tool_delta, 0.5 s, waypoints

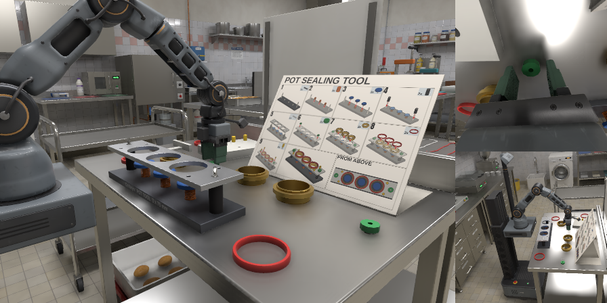R -44 240 893, 0 100 0, 63 0 -78, 49. Base. Camera 273, 0 24 97, 100 1 0

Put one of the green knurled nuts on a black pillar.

R500499517 B500500500
